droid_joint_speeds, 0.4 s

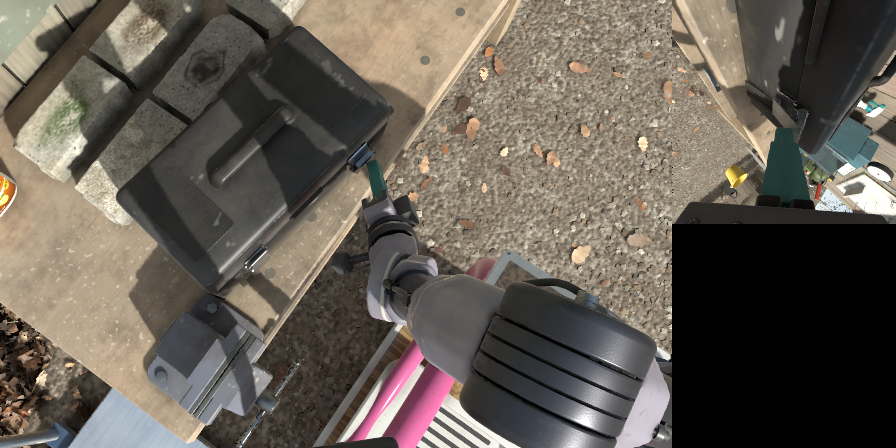R joints -117 36 -20 136 75 -48 74, 310 423 143, 62 56 -55, 10 64 77, 0. Camera 9 289 1135, 19 13 -97, 57 -82 0

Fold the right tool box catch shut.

[-0.02, 0.01, -0.05, -0.07, 0.01, 0.07, -0.08, 1.00]
